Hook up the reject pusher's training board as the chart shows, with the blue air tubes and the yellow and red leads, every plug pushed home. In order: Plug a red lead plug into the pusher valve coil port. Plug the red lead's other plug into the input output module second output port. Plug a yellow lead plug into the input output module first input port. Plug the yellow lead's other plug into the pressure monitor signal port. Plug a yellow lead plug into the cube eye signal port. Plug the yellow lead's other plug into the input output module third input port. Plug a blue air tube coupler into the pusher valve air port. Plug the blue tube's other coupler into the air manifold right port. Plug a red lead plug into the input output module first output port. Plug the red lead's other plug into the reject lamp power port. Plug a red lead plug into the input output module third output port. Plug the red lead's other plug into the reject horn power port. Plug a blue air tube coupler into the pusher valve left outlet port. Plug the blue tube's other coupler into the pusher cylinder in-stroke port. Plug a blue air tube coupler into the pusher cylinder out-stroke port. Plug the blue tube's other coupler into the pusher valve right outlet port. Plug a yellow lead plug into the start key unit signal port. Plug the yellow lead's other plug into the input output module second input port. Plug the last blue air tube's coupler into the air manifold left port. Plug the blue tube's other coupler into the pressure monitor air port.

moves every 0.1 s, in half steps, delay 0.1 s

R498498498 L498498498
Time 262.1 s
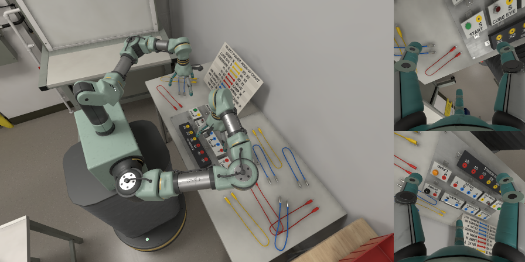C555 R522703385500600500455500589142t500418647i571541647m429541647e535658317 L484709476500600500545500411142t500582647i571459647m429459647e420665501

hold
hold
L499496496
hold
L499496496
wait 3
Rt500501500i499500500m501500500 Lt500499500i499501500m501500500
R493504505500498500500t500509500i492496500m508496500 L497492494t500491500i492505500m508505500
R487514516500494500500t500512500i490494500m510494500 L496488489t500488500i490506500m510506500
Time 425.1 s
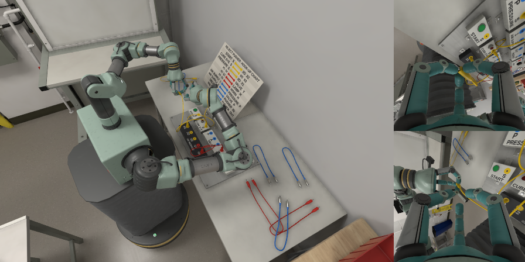C555 R494699449465558574499579438028t500478646i519511646m481511646e542697350 L475722470510592463597499525010t500516632i510495631m490494631e401678507

R457512523572462449500
R454534526560472457500
R456560526538484473500
R465576520
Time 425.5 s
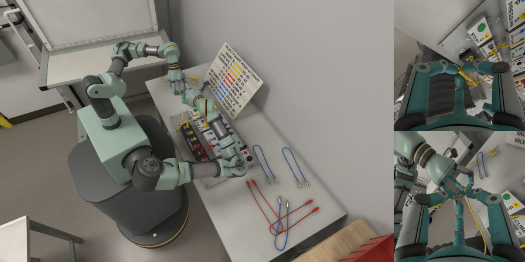C555 R487700454460536584534591477028t500478646i519511646m481511646e538710348 L475721470510592463597499525010t500516632i510495631m490494631e401678507

R480574512506498497500
R490556502
R497534496
hold
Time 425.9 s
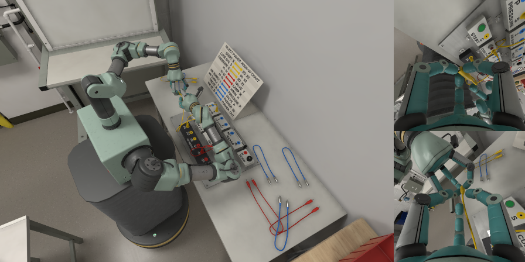C555 R483712457459532585539591485028t500478646i519511646m481511646e534720347 L475722470510592463597499525010t500516632i510495631m490494631e401678507

hold
R500498498
hold
hold
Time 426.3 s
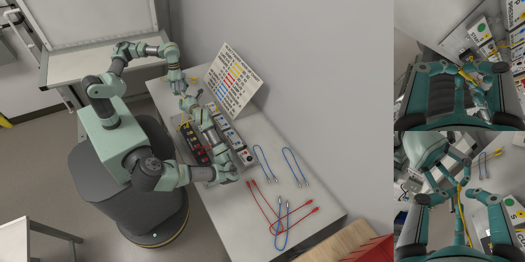C555 R483714457459532585539591485028t500478646i519511646m481511646e533721346 L475721470510592463597499525010t500516632i510495631m490494631e401678507

hold
hold
hold
R493500509498500498500
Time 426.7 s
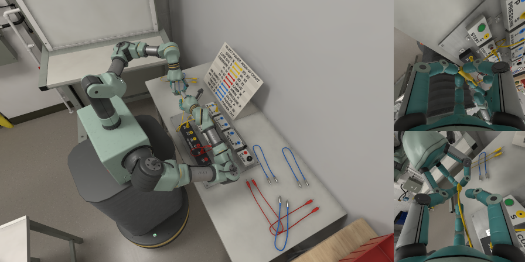C555 R483714457459532585539591485028t500478646i519511646m481511646e533721347 L475722470510592463597499525010t500516632i510495631m490494631e401678507

R487504520495500497500
R480510536493500497500
R478514540
R480514536
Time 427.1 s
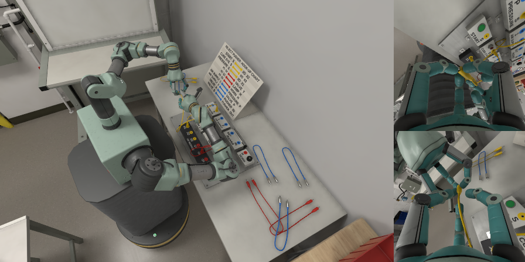C555 R481715460459534585540590483028t500478646i519511646m481511646e532721350 L475721470510592463597499525010t500516632i510495631m490494631e401678507

R484510527
R490504514
hold
R498498498500502498500
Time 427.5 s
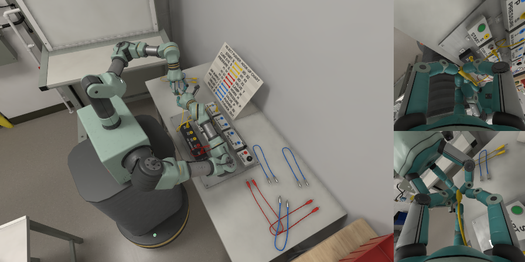C555 R478718465459535584541590482028t500478646i519511646m481511646e530721356 L475722470510592463597499525010t500516632i510495631m490494631e401678507

Rt500504500i497498500m503498500
Rt500511500i491495500m509494500
R500498498t500506498i492495497m508495497
Rt500502500i499499500m501499500
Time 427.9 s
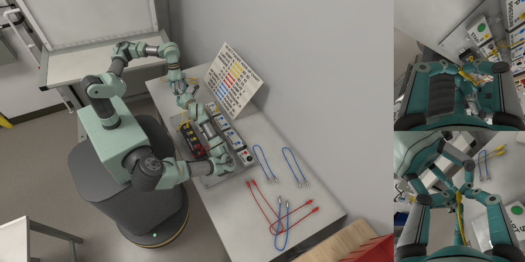C555 R478718466460536584541589481020t500482647i516510646m484509647e530721356 L475721470510592463597499525010t500516632i510495631m490494631e401678507

Rt500501500i499499500m501499500
Rt500512495i486492493m514492493
Rt500522487i474485481m527485481
Rt500526483i470483474m530483474
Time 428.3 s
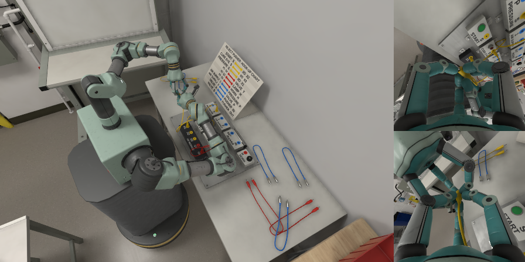C555 R478718466460536584541589482009t500487646i510506645m489506645e530721356 L475722470510592463597499525010t500516632i510495631m490494631e401678507

Ri471483475
Rm529483475
R499496496 Lt500491493i498505497m501505498
Lt500490493i497506497m502506498
Li496507496m503507497
hold
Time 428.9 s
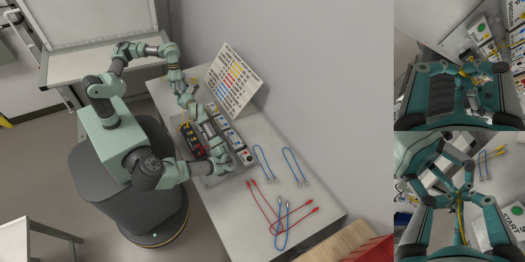C555 R478718466460536584541589482006t500489645i509506644m491506645e530721356 L475721470510592463597499525010t500516632i509495631m490494631e401678507

Rt500519489i477486483m524486482 Lt500492494i499506497m501505498
Rt500517491i480488486m521487485 Lt500496497i499503499m500503499
Lt500499500i499500500m501500500
Ri479488485 Lt500501500i501499500m499499500
Lt500502500i503499500m497499500
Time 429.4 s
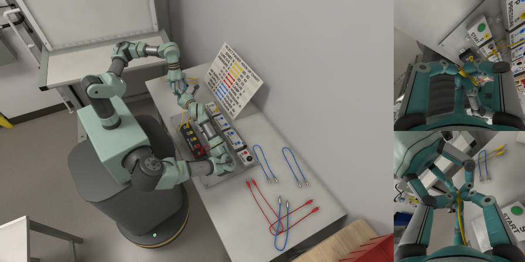C555 R478718466460536584541589482007t500489645i509506645m490506645e530721356 L475721470510592463597499525011t500517632i509494631m490493631e401678507

Lt500503499i504499500m496499500
Lt500506499i508496500m492496500
Lt500505500i507496501m492496501
Lt500502501i506497501
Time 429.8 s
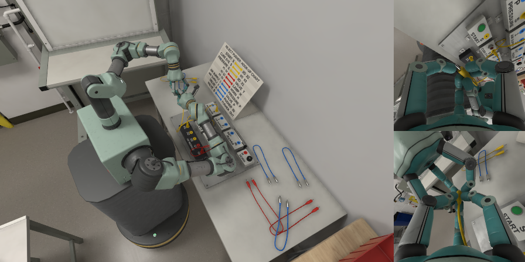C555 R478718466460536584541589482007t500489645i509506645m490506645e530721356 L475722470510592463597499525022t500522632i515492631m484491631e401678507

Li503498501m498499501
hold
R501496492 L496500501t500499500
R505492483 L492504512
R514486465500498498500 L490508526
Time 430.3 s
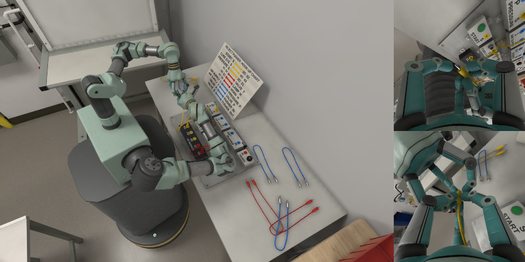C555 R478718466460536584541589482007t500489645i509506645m490506645e530721356 L475722470510592463597499525029t500523633i519489632m481489632e401678507

R523480445499496494500 L490512538
R527478432496492478500 L501510542502500502500
R528484428495484458500 L517504538507498503500
R526490429492474439500 L535496528511498502500
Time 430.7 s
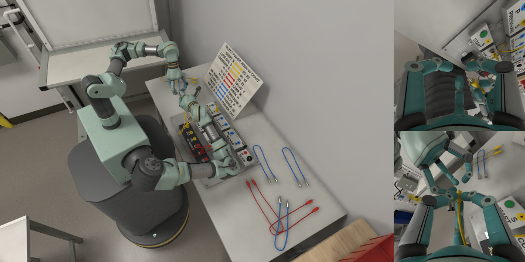C555 R482716459460538584545588482007t500489645i509506645m490506645e534718350 L474724476510592463597499525028t500522633i519489632m481489632e399678507

R525494433488464427500t500519489i477486483m524486483 L544490521513498504500
R522496437485456421500t500521487i475485481m525485480 L549488514513498504500
R520500440482450420500t500523485i473484478m528484477 L551486512515498504500
R519502442481446422500t500524484i471483476m530483475 L550484510515498504500
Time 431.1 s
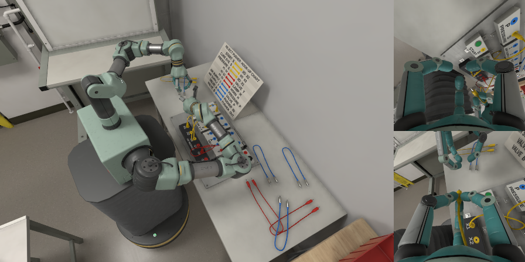C555 R486715447464557574577563488006t500489645i509506645m490505645e542699346 L480723480508595468597500526028t500522633i519489632m481489632e406676507

R519504442477442427500i472483476 L552484509515498504500
R517504444476438431500 L552484507515498506500
R517506446475434435500 L554484507515498504500
R516508449473430440500 L554484505515496504500
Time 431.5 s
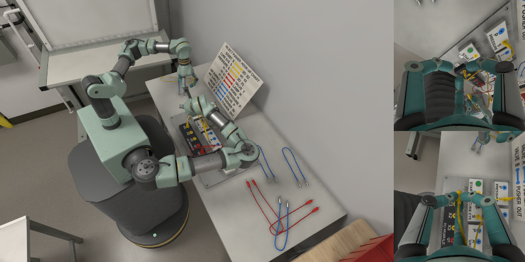C555 R489717438473578556596525512006t500489645i508506644m490505645e545677347 L489721483506597476596500527028t500522633i519489632m481489632e415672505

R516510449470428442500 L554484505515496504500
R515514447469424448500 L556484505515496506500
R515516447466422453500 L558482504517498505500
R517522444465422459500 L560482504517498505500
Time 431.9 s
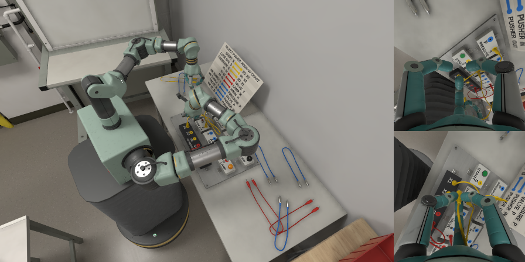C555 R493719429484593533587498548006t500489645i508506644m490505645e542660352 L498719484504599484596500529028t500522633i519489632m481489632e426668502

R517528444463422464500 L563480503519498505500
R517540444465432473500 L561482504517496503500
R515554447472448480500 L559482502517496503500
R513564455482468489500 L547486502513498504500
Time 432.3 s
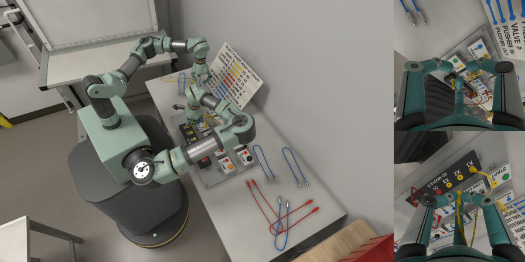C555 R496725419496600509557495582006t500489645i508506644m490505645e538651358 L509716486501600494595501530028t500522633i519489632m481489632e437663496

R507564470
R502550486 L512492498
R499530496 L502496498502500500500
R498514498
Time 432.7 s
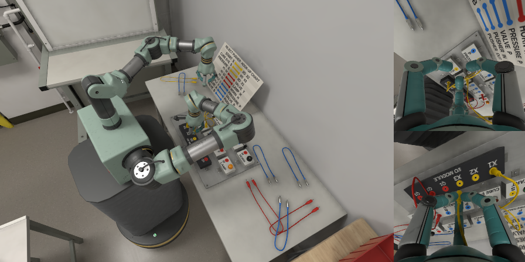C555 R498735413500600500545500589006t500489645i508506644m490505645e538654360 L515715486499600499595501531028t500522633i519489632m481489632e444661491

hold
R498500498
hold
hold
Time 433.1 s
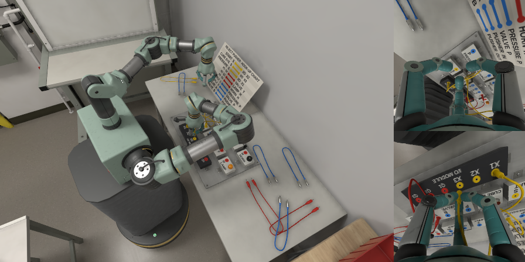C555 R498737413500600500545500589006t500489645i508506644m490505645e538655360 L515715487500600500595500531028t500522633i519489632m481489632e444661491

hold
hold
L496498499
hold
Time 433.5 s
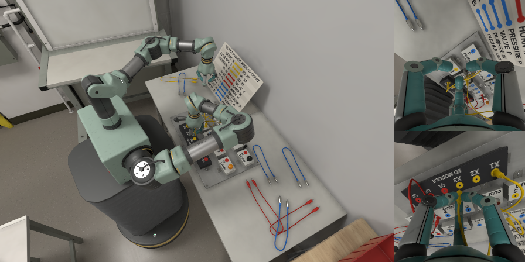C555 R498737414500600500545500589006t500489645i508506644m490505645e538656361 L515715486500600500595500531028t500522633i519489632m481489632e444661491

hold
L497496496
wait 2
R498504500500500502500
R498514500
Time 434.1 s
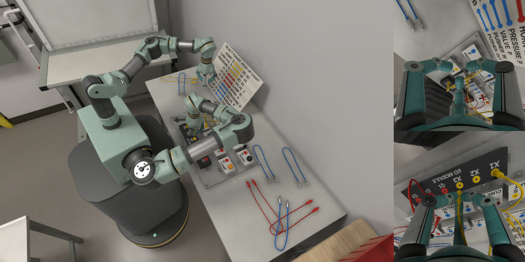C555 R498737414500600500545500589006t500489645i508506644m490505645e538656361 L514715487500600500595500531028t500522633i519489632m481489632e444661491

R498522500501500504500
R498526500501498504500
R500522498
R500518498
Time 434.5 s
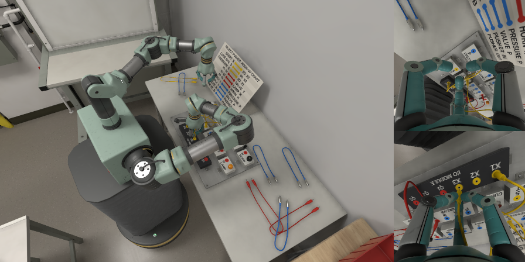C555 R498740414498600500545501589006t500489645i508506644m490505645e539658361 L514715487500600500595500531028t500522633i519489632m481489632e444661491

R500512498
R500510498
R502508498
R502508498
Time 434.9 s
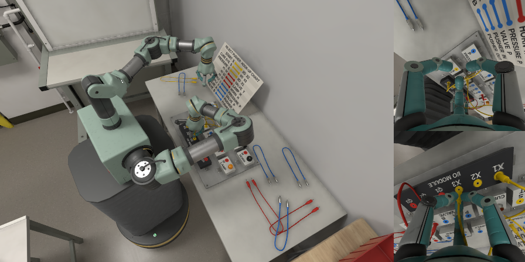C555 R498743414497600500544501590006t500489645i508506644m490505645e539660361 L514715486500600500595500531028t500522633i519489632m481489632e444661491

R502506498
R498506498
hold
R498504498
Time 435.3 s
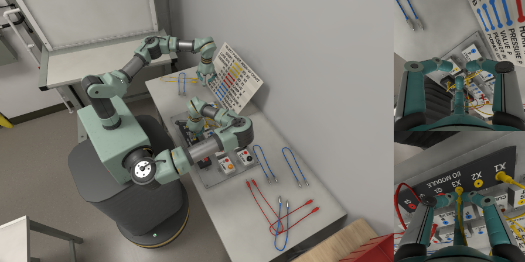C555 R498744414497600501544501590006t500489645i508506644m490505645e539661361 L514715486500600500595500531028t500522633i519489632m481489632e444661491

hold
hold
R498508498
R498514498
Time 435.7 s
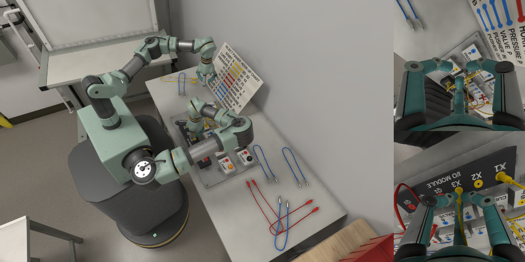C555 R498745414498600501544501590006t500489645i508506644m490505645e539661361 L514715486500600500595500531028t500522633i519489632m481489632e444661491

R498518498
R498520498
R500522498
R500526498
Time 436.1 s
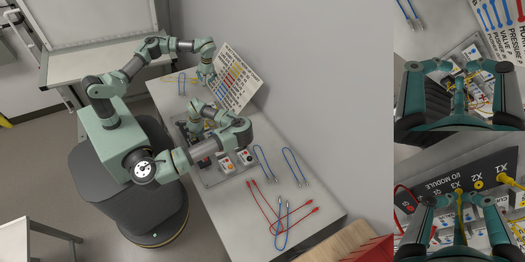C555 R498746414498600501544500590006t500489645i508507644m490505645e539662362 L514715486500600500595500531028t500522633i519489632m481489632e444661491

R500522498
hold
hold
hold
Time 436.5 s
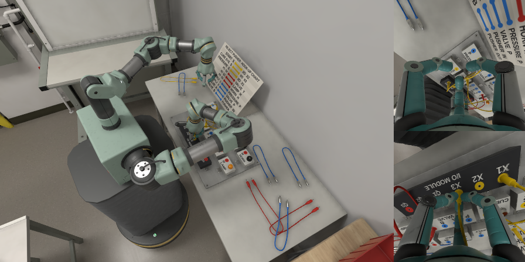C555 R498747414498600501544500590006t500489645i508506644m490505644e539663362 L514715486500600500595500531028t500522633i519489632m481489632e444661491

R500508498
R500500498m530484476
R500498498t500516490i480487485m522488484
R500498498t500501498i497497497m505498496
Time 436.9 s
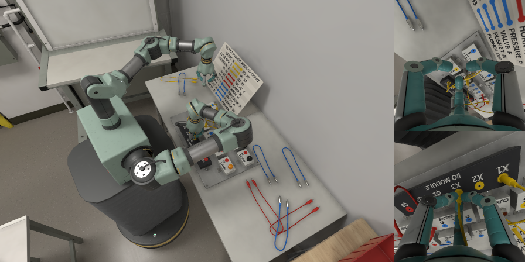C555 R498747414498600501544501590006t500489645i508506644m490505645e539663362 L514715486500600500595501531028t500522633i519489632m481489632e444661491

Rt500490501i510504502m492506501
Rt500489501i512506502m490507502
Rt500489502i512506503m490508503
Rt500496501i505503501m495503501
